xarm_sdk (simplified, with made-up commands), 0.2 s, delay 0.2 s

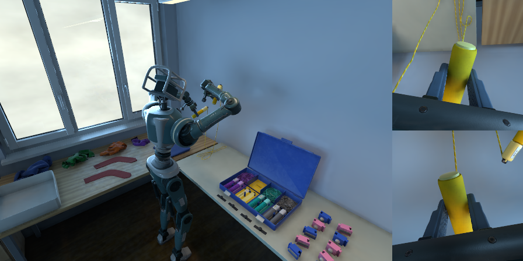R 472 -10 612, 70 26 -67, -36 93 -1, 30. L 455 213 417, 45 -17 -88, 35 94 0, 30. Base. Camera -543 -1106 1064, 54 72 -44, 80 -60 -1
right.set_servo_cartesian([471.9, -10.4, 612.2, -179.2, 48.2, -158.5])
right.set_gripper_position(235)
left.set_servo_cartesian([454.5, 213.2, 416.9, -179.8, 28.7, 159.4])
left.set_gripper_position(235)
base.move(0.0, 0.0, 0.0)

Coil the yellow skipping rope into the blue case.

right.set_servo_cartesian([487.8, -20.0, 741.3, -178.0, 61.6, -160.0])
right.set_gripper_position(0)
left.set_servo_cartesian([468.1, 215.7, 543.1, -179.8, 41.1, 160.4])
left.set_gripper_position(2)
base.move(0.0, -0.2, 0.0)
